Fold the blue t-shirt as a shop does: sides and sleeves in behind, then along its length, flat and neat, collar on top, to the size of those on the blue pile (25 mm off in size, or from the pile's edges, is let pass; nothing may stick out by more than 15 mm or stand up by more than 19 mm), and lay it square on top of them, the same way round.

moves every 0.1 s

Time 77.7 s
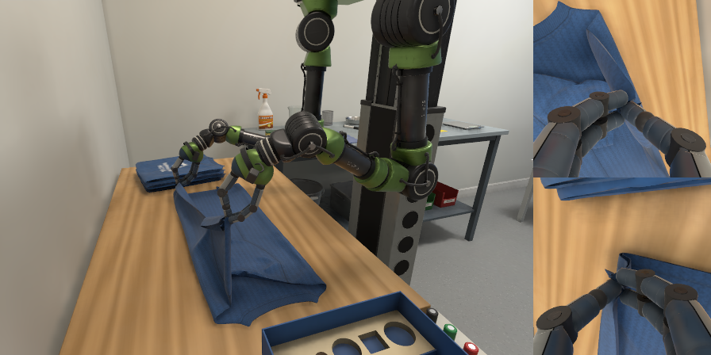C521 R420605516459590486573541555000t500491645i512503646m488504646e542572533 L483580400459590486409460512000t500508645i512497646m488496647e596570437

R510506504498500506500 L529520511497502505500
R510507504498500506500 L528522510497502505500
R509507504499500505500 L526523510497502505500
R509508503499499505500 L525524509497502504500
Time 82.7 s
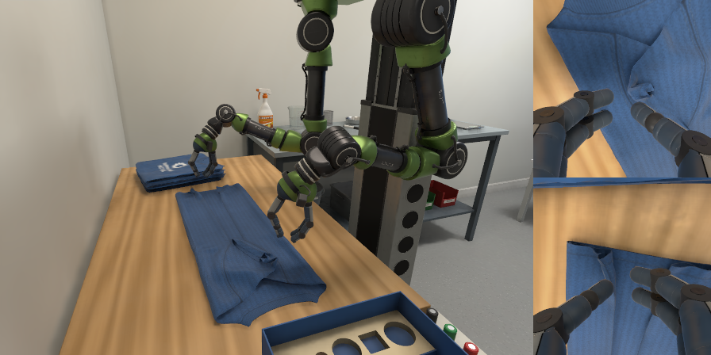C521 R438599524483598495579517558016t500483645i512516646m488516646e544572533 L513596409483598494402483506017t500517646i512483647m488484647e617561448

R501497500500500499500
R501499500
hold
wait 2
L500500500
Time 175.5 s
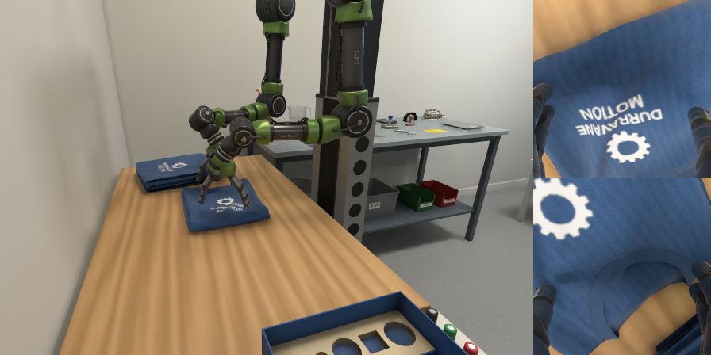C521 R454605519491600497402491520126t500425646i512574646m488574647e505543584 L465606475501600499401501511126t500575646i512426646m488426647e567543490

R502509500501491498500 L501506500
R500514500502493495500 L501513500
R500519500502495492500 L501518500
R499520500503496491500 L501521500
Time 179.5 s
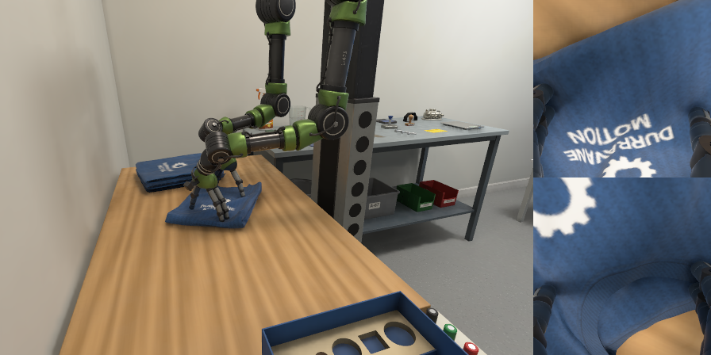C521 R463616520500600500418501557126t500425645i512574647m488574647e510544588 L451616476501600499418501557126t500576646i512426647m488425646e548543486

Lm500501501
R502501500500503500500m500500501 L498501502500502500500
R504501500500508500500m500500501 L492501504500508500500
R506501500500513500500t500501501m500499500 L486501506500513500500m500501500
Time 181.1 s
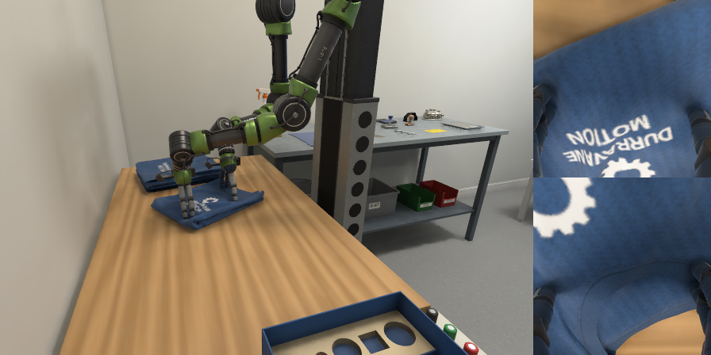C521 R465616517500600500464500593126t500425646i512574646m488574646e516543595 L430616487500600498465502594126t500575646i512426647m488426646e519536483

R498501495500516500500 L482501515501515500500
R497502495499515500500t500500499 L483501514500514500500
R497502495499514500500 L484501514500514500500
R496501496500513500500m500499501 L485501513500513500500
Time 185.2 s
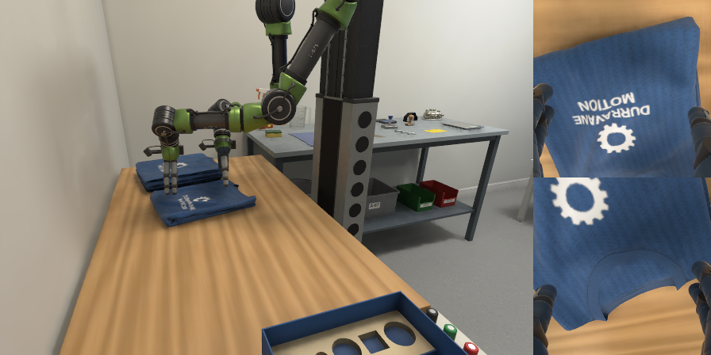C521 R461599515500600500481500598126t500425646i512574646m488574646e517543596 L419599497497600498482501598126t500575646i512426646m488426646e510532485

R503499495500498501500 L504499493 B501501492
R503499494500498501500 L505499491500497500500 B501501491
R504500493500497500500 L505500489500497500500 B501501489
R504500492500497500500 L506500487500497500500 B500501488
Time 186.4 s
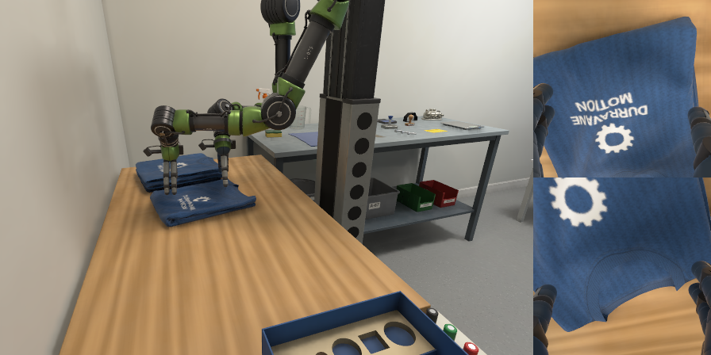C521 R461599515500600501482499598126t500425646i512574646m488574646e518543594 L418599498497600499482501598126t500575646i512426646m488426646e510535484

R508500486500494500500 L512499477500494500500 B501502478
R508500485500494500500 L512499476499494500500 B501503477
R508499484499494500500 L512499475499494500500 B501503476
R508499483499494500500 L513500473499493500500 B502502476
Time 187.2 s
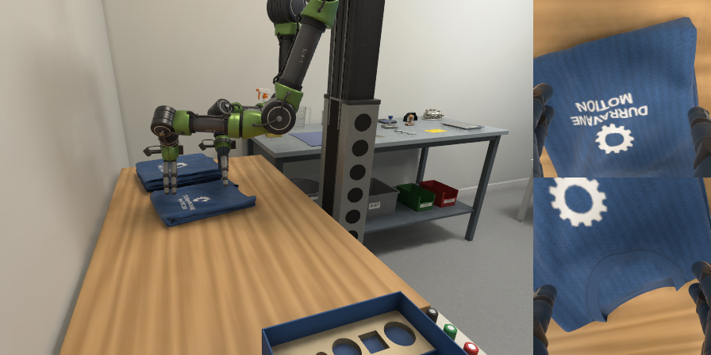C521 R461599515500600500482500598126t500425646i512574646m488574646e520544592 L418599497497600499482501598126t500575646i512426646m488426646e510539483

R509499482500493500500 L514499472500493500500 B501502474
R509500483500493500500 L513499472500493500500 B501503474
R509499483499493500500 L513499472500493500500 B502503474
R509500483500493500500 L513500472499493500500 B502503474
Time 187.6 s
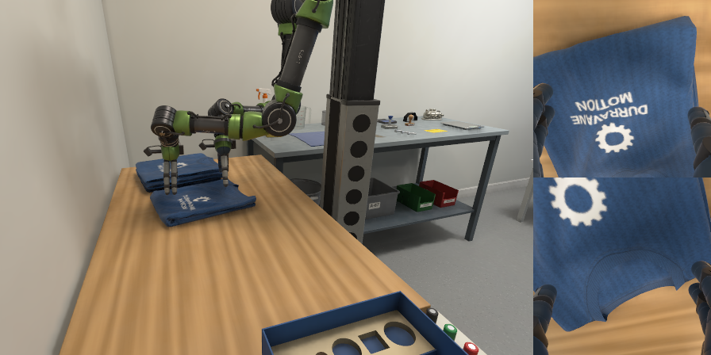C521 R461599515500600501482499598126t500425646i512574646m488574646e522544591 L419599498497600499482501598126t500575646i512426646m488426646e510540483

R509500482500493500500 L513500472499493500500 B501502475
R508499482500493500500 L514500473499493500500 B501502475
R509499483499493500500 L514499473500493500500 B501502475
R509499484499493500500 L514499474500493500500 B501503475
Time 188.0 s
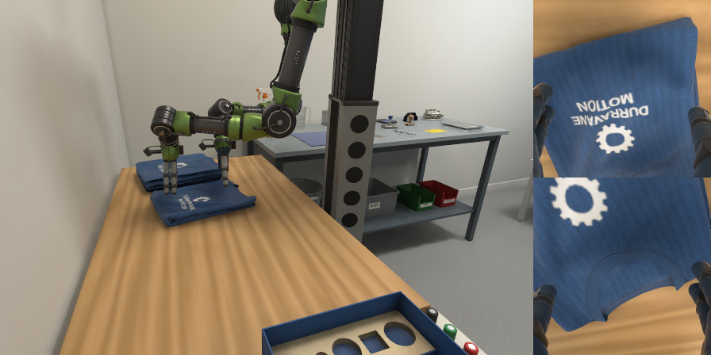C521 R461599515500600501482499598126t500425646i512574646m488574646e523543590 L419599497497600498482501598126t500575646i512426646m488426646e510542484

R508500484500493500500 L512499474500494500500 B501503476
R508499483500494500500 L512499475500494500500 B501503477
R507499484500494500500 L511499475500494500500 B501502478
R508500485500494500500 L511499477499494500500 B501502479
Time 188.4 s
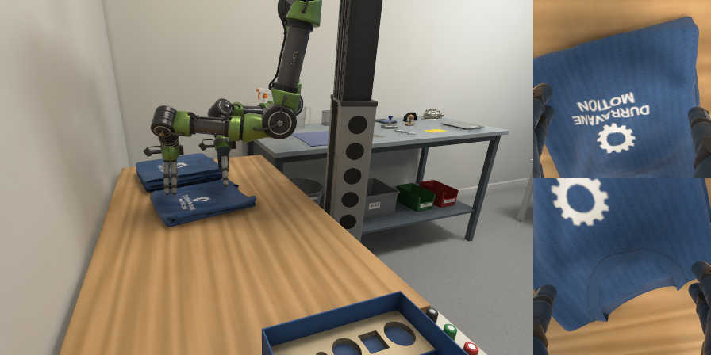C521 R461599515500600501481499598126t500425646i512574646m488574646e524543588 L419599497497600499482500598126t500575646i512426646m488426646e510542484

R507499487500494500500 L511499478499494500500 B501502480
R507499487500495500500 L511500479499494500500 B501502480
R507499488500495500500 L510500480500495500500 B501502481
R507500488500495500500 L510500481500495500500 B501502483
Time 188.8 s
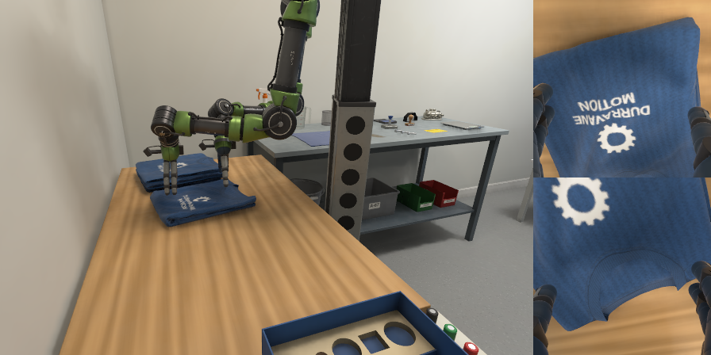C521 R461599515500600501481499598126t500425646i512574646m488574646e525543587 L419599497497600498482501598126t500575646i512426646m488426646e510543484

R506500489499495500500 L509499482500496500500 B501502484
R505499490499496500500 L508499484500496500500 B501501485
R505499491499496500500 L507499485500496500500 B501501487
R505499492500497500500 L507499487 B501501489
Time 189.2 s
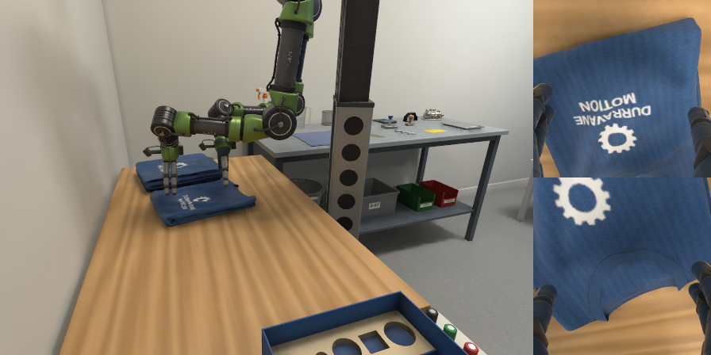C521 R461599515500600500481500598126t500425646i512574646m488574646e525543586 L419599496497600499481501598126t500575646i512426646m488426646e510543485

R504500493500497500500 L507499489499497500500 B500501489
R504500494 L506499490 B500501490
R504500495500498500500 L505499492499498500500 B500501492
R504499496500498500500 L504499493500498500500 B501501494
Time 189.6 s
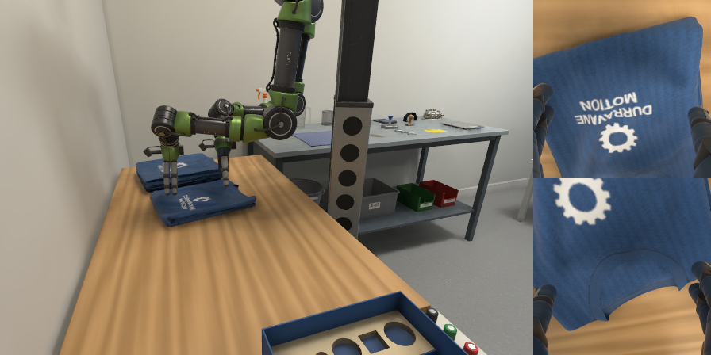C521 R461599514500600500481500598126t500425646i512574646m488574646e526542585 L419599496497600498481501598126t500575646i512426646m488426646e510543486

R502499497 L503500495500498500500 B500500496
R501499498 L503500496 B500500497
hold
hold
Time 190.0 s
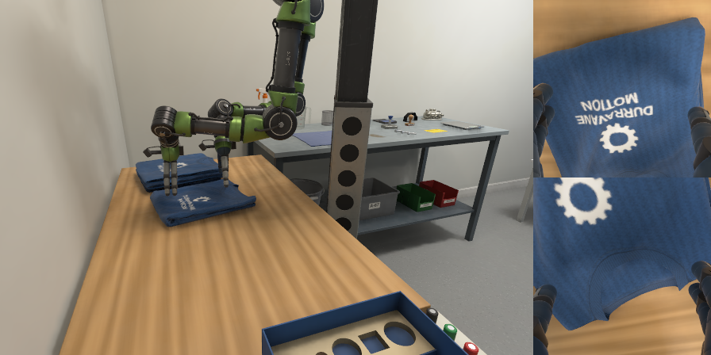C521 R461599514500600500480500598126t500425646i512574646m488574646e526542585 L419599495497600498481501598126t500575646i512426646m488426646e511543486

hold
hold
R499500506500499500500t500502500i500497500m500497500 L499500504500498500500t500497499i500503500m500503500
R497501511500498500500t500511500i500489500m500489500 L496501507500496500500t500489499i500511500m500511500
R495502518500497500500t500512500i500488500m500488500 L494501511500493500500t500489500i500512500m500512500
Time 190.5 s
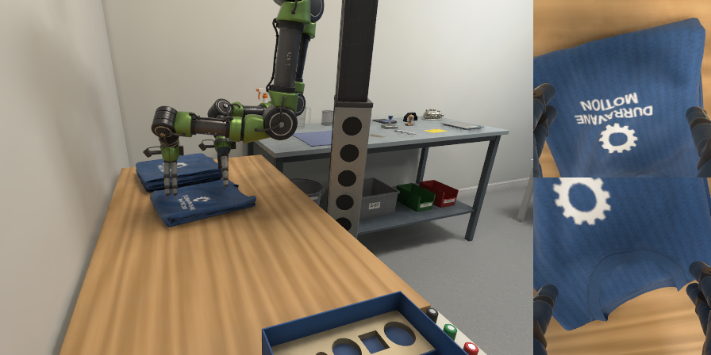C521 R461599515500600500480500598123t500429646i512569647m488569647e526542585 L419599496497600498479501598123t500571646i512431647m488430647e511543486

R494503521500496500500t500511500i500489500m500489500 L492502514500492500500t500489500i500511500m500511500
R493504524500496500500t500511500i500489500m500489500 L491503516501491499500t500488500i500511500m500511500
R492506525500496500500t500511500i500489500m500489500 L491505516501490499500t500489500i500512500m500512500
R492507525501495500500t500510500i500489500m500489500 L491507516501490499500t500489500i500511500m500511500
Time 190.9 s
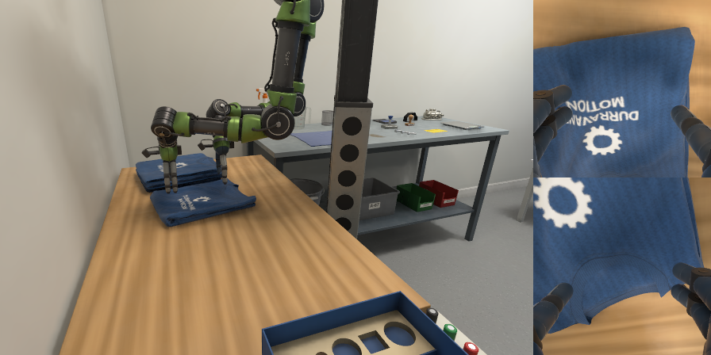C521 R459600522500600500476500597093t500444646i512555647m488554647e526543587 L416600500498600498470501596093t500556646i512446647m488445647e509543486

R492509524501495500500t500510500i500489500m500489500 L492508515500489500500t500489500i500511500m500511500
R493510521501495500500t500511500i500488500m500489500 L493510513500489500500t500489500i500511500m500512500
R494511519500495501500t500501500i500499500m500499500 L494511512500489500500t500498500i500502500m500502500
R496512515500495501500t500509499i500493500m500493500 L495512510501490500500t500490499i500508499m500508499
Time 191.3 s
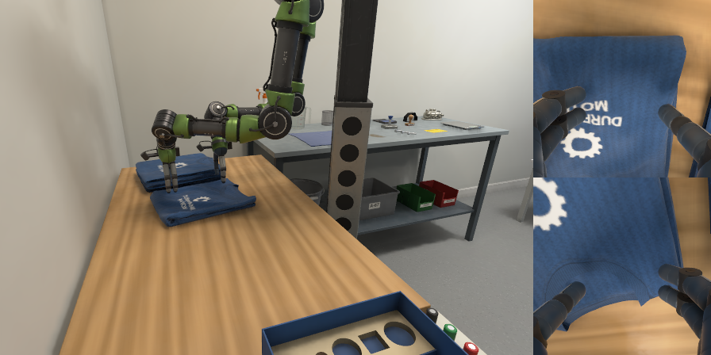C521 R456603529500600501471499596071t500455646i512543647m488543647e526543588 L413603504499600498459501591070t500545646i512457647m488457647e507543487

R497513513500495501500t500504500i500497500m500497500 L496513508501490500500t500498500i500501500m500501500
R498513509501496500500t500508499i500493499m500493499 L497513505501490500500t500490499i500508500m500508500
R499513507501496500500t500501500i500499500m500499500 L498512504500490500500t500501500i500501500m500501500
R499511504501496500500 L499511503500491500500t500501500
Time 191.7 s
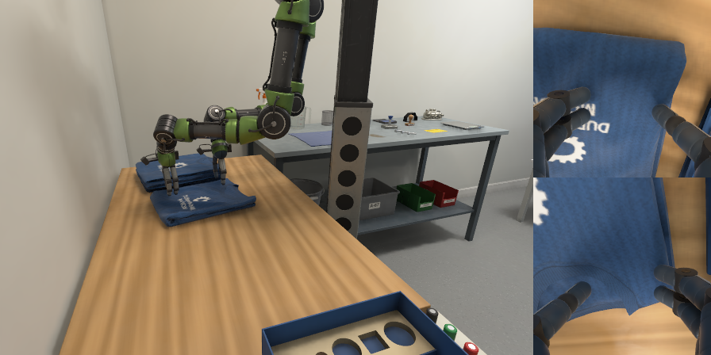C521 R455607532500600501466499594061t500461645i512539646m488539646e525542588 L412607506500600499451501587060t500538645i512462647m488461647e507543487

R500511503500496500500 L500510502500493500500i500498500
R501511501t500499500 L501511501500495500500
R501512501 L501512500
R501513500 L501513500
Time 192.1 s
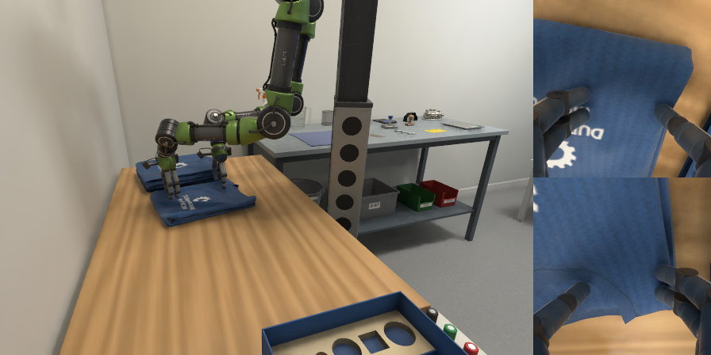C521 R455611533500600501463499593063t500460646i512540647m488540647e524542588 L412611507500600499445501583063t500541645i512461647m488461646e507543487

R501513501 L501513500
R501511500 L501510500
R501508500 L501508500
R501506500 L501505500
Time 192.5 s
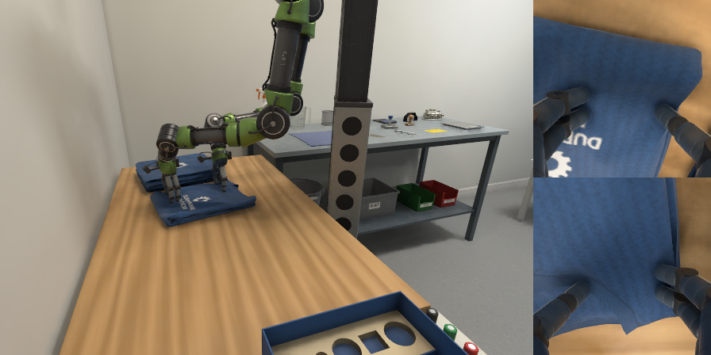C521 R455615533500600501463499593063t500460646i512540647m488540647e524542587 L412615507500600499444501583063t500541645i512461647m488461646e506543487

R501504500 L501504500
R501503501 L501503500
hold
hold
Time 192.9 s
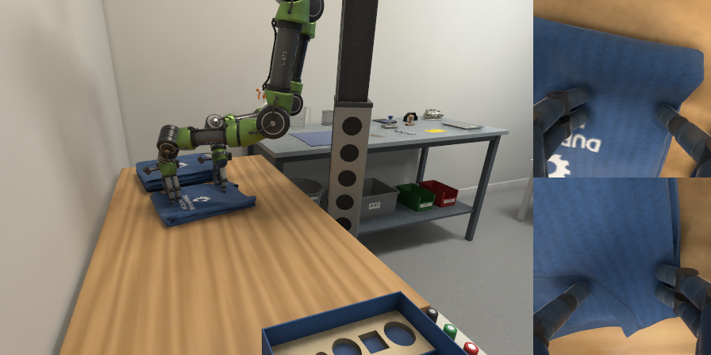C521 R455616533499600501463498593063t500460645i512540647m488540647e523542587 L412616507500600499444500583064t500541645i512461647m488461646e506543487

Lt500499500
hold
Rt500499500
Rt500504500i500496500m500496500 Lt500496500i500504500m500504500
R502502499t500505500i500495500m500495500 L502501499t500495500i500505500m500505500
R502502498i500495500m500495500 L503501498i500505500
R503501497t500505500i500495500m500495500 L504501497500500499500t500495500i500505500m500505500
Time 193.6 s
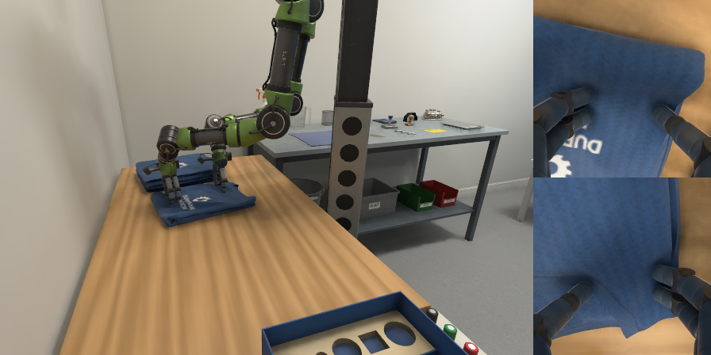C521 R455616532499600501463498593056t500463646i512536647m488537647e523542587 L412616506500600499444500583056t500537645i512465647m488464646e506543487

R503501496t500505500i500495500m500495500 L504501497t500495500i500505500m500505500
R503501496t500505500i500495500m500495500 L504501497t500495500i500505500m500505500
R503501496t500505500i500495500m500495500 L504501497t500495500i500505500m500505500
R503501496t500505500i500495500m500495500 L504501497t500495500i500505500m500505500
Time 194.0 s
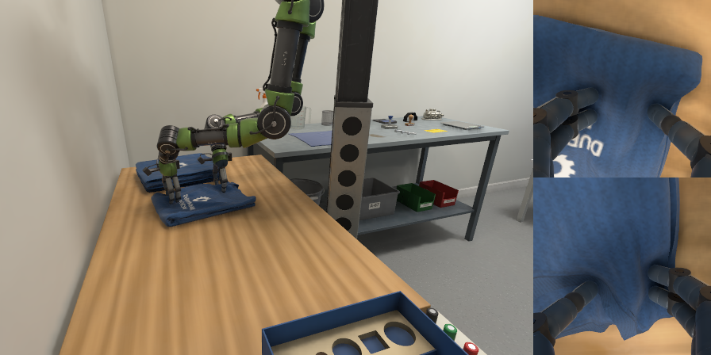C521 R455616531499600501463498593047t500468646i512533647m488533647e523542587 L412616505500600500444500583047t500533645i512470647m488469646e507543487

R503502496t500505500i500495500m500495500 L504501496t500495500i500505500m500505500
R503502496t500505500i500495500m500495500 L504501496t500495500i500505500m500505500
R503502496t500505500i500495500m500495500 L504501496t500495500i500505500m500505500
R503501496t500505500i500495500m500495500 L504501496t500495500i500505500m500505500
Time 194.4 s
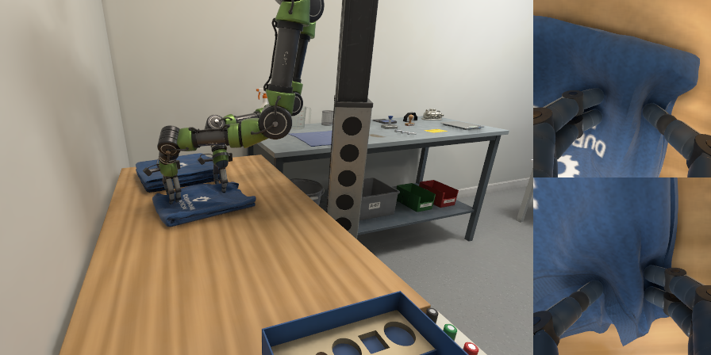C521 R456616530499600501463498593039t500473646i512529647m488528647e523542586 L413616504500600500444500583037t500528645i512475647m488474646e508543487

R503501496t500506500i500495500m500495500 L504501496t500495500i500505500m500505500
R503502496t500506500i500495500m500495500 L504501496t500495500i500506500m500505500
R503502496t500506500i500495500m500495500 L504501496t500495500i500506500m500505500
R503502496t500506500i500495500m500495500 L504501496t500495500i500506500m500505500
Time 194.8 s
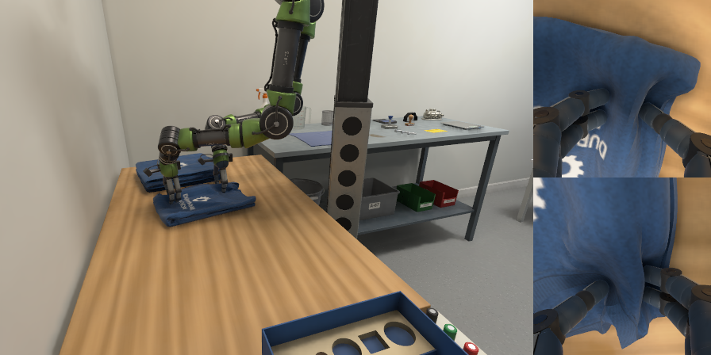C521 R456616528499600501463498593029t500479646i512525647m488525647e523542586 L414616503500600500444500583028t500524646i512480647m488479647e508543487

R503502496t500506500i500494500m500495500 L504501496t500495500i500506500m500505500
R503502496t500507500i500494500m500494500 L504501496t500495500i500506500m500505500
R503502496t500507500i500494500 L504501496t500494500i500507499m500505500
R504502496t500507499i500493499m500494499 L504501496t500497500i500507499m500505500
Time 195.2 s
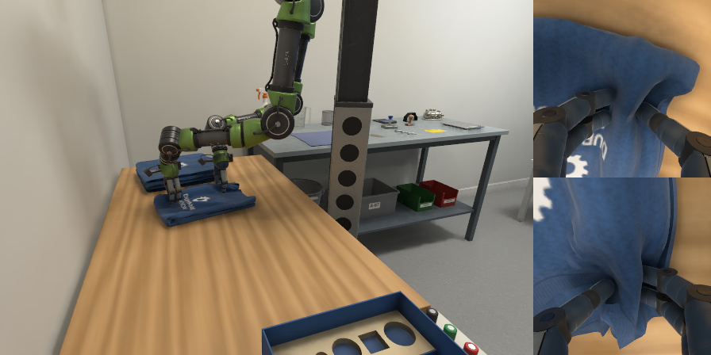C521 R457616527499600501463498593021t500484647i512522648m488522647e523542586 L415616502500600500444500583020t500521646i512485647m488483647e509543486

R504502496t500508499i500493499m500494499 L504502496t500499499i500507499m500505500
R504502496t500503499i500493499m500494500 L504502496i500507499m500506499
R503502496i500498499m500494500 L504502496i500507499m500506499
Rm500494499 Lt500499500i500507500m500506500
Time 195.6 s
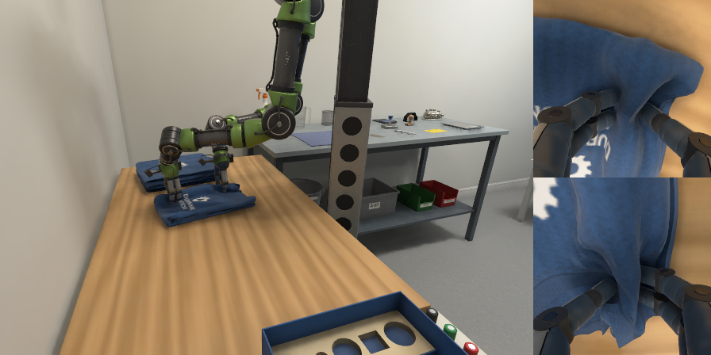C521 R457616526499600501463498593018t500486646i512521647m488519648e523542586 L415616501500600500444500583018t500524646i512490647m488488647e510543486

Rm500496499 Li500507499
Rt500511496i500491498m500492497 Lt500499500i500507499m500506500
Rt500518491i500485495m500486494 Li500508498m500507499
Rt500523488i500480493m500481493 Li500508499m500507499
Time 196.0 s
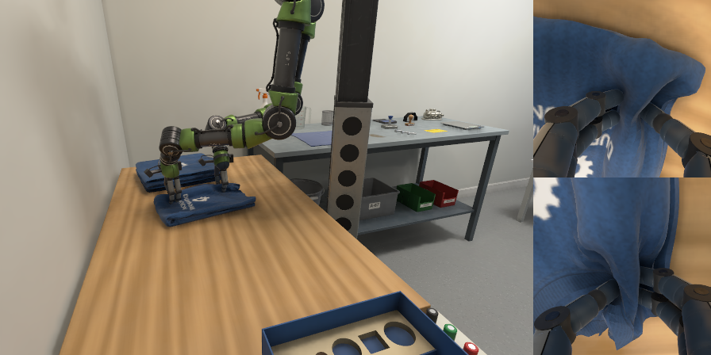C521 R457616526499600501463499593009t500491644i512518646m488516646e523542585 L416616501500600500444500583017t500526646i512493648m488492648e510543486

L502502500i500505499m500507499
Li500503498m500508499
Lt500492498i500508496m500506497
Lt500484494i500514493m500512493
Lt500476490i500520490m500518490
Lt500476490i500520490
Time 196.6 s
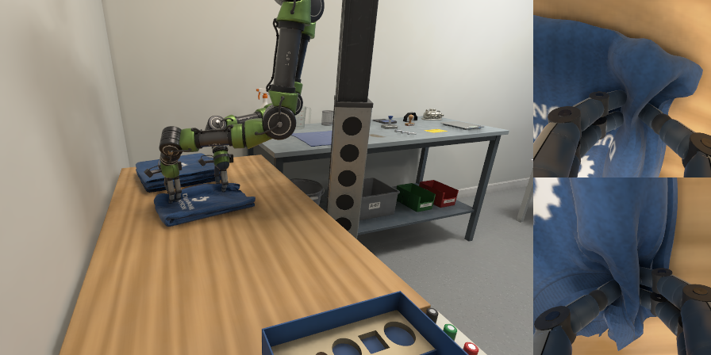C521 R457616526499600501463499593007t500492643i512517646m488516646e523542585 L416616501500600500444500583010t500523645i512497647m488496646e510543486

hold
Lm500516492
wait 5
R502499501500500500500 L501499501
R501496501 L501496501500500500500
R501492502 L501492501
R500489502501500500500 L501489502
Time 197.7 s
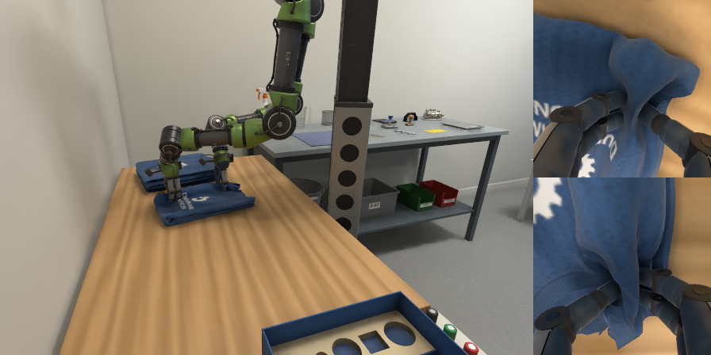C521 R457615526499600501463498593007t500492643i512517646m488515646e523542586 L416615501500600500444500583008t500522644i512498647m488497646e510543486

R500486503501500501500 L500486503501500500500
R500483504 L500483504
R500481504 L499481504501500501500
R499480505501500501500 L499480505501500501500
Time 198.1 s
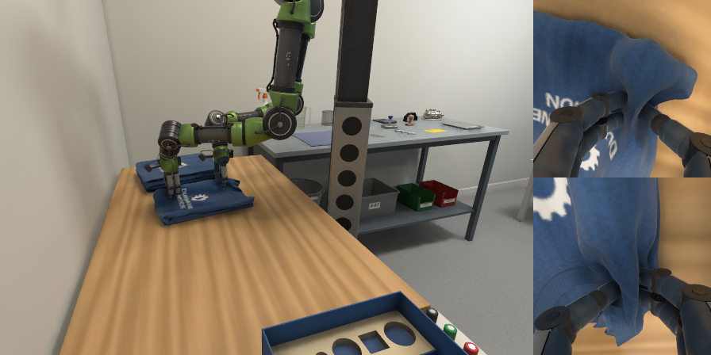C521 R457610527499600502463497593007t500492643i512516646m488516646e524542586 L415610502500600500444500583008t500522644i512498647m488497646e511543486

R498480506 L498480506
R497480507 L497480507501499500500
R497480509501500500500 L497480509502499500500
R497481510 L496480510
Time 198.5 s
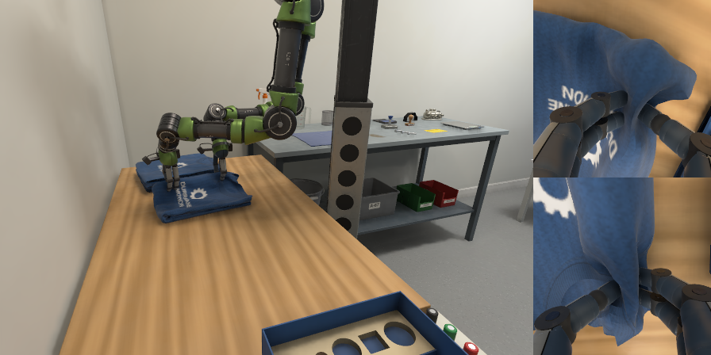C521 R456605528498600503463497593007t500492643i512516646m488516646e525542587 L414605503500600501443499582008t500522644i512498647m488497646e511543486

R496481511501500501500 L496480512
R496482512502500501500 L495481512501500501500
R495483513 L495482513
R495485514 L495484513502500501500
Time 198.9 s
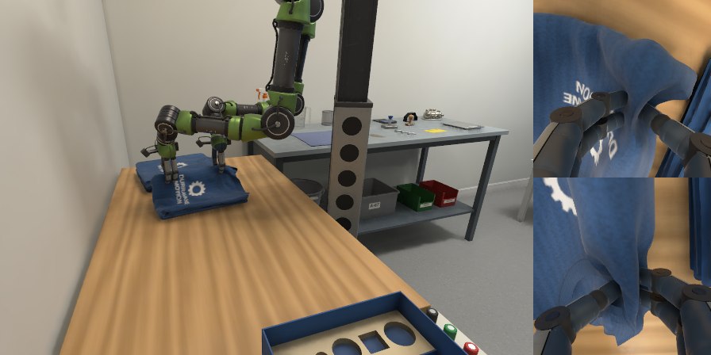C521 R454599532497600505463495593007t500492643i512516646m488516646e525542588 L413599507499600503443497582008t500522644i512498647m488497646e510543487

R494487514 L494486514
R494488513501500501500 L494488514
R494490513 L494490513
R495492512 L495492512
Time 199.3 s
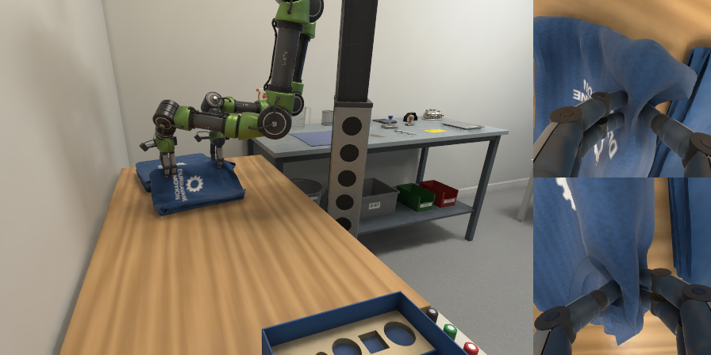C521 R452595536497600505463494593007t500492643i512516646m488516646e525542588 L410595511499600504443496582008t500522644i512498647m488497646e507543487

R496493511 L496493511501500500500
R497495509501500500500 L496494509
R498496507 L497496506
hold
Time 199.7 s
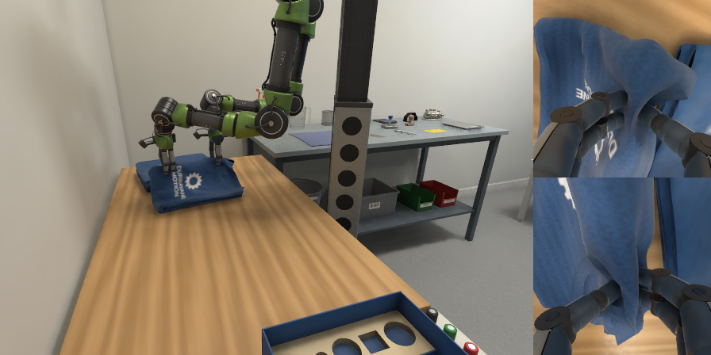C521 R451593539497600506463493593007t500492643i512516646m488516646e524542588 L409593514499600505443495582008t500522644i512498647m488497646e506543488

hold
L501499501
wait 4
L501498501
hold
hold
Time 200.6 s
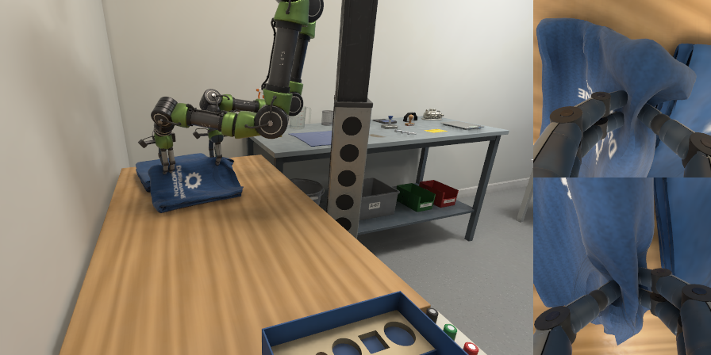C521 R450593540497600506463493593007t500492643i512516646m488516646e524542588 L409593514499600505443495582008t500522644i512498647m488497646e505543488

hold
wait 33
R499499503 L500499503500500501500
R497498506500500501500 L498498507
R495498511 L496497511
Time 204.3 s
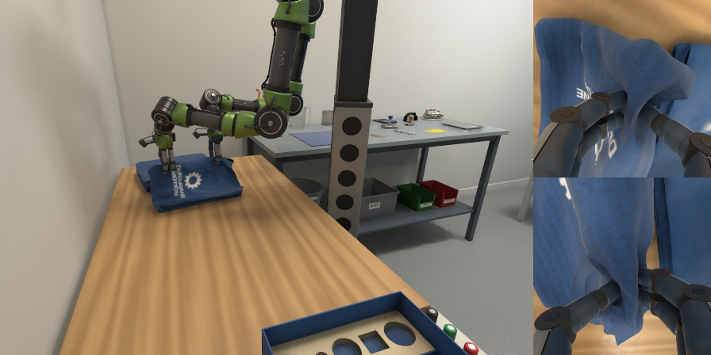C521 R450593540496600506463493593007t500492643i512516646m488516646e524542588 L408593515498600505443495582008t500522644i512498647m488497646e505543488

R494497514 L494497514
R493497517501500501500 L492497516501500501500
R492497518 L491497518
R491497519 L490497520
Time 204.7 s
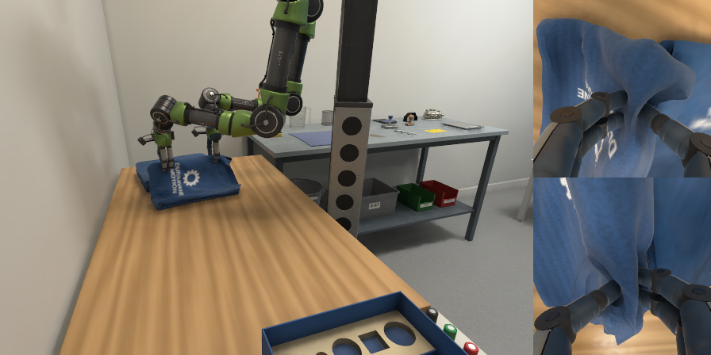C521 R447592545495600507463492593007t500492643i512516646m488516646e524542589 L405592520498600505443494582008t500522644i512498647m488497646e503542489

R490497521502500501500 L490497521501499501500
R489498522502501502500 L489497522
R488499524 L489498524501500502500
R488499525 L488498525
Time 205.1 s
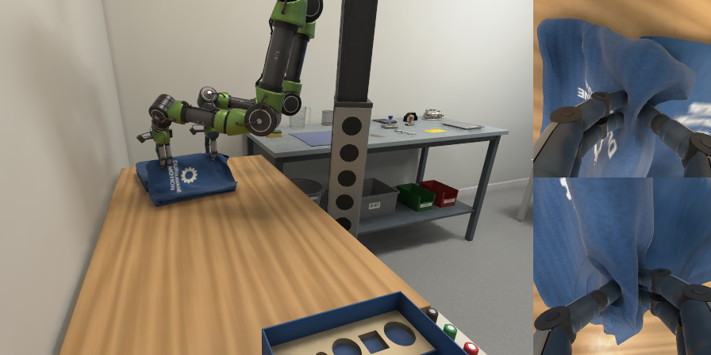C521 R443592552494599508464490593007t500492643i512516646m488516646e523542590 L402592527497600506443493582008t500522644i512498647m488497646e499542490

R488499525502500501500 L488499525
R488499525502500501500 L487499525501500501500
R487499525502500502500 L488499525502500501500
R487499525 L487499525
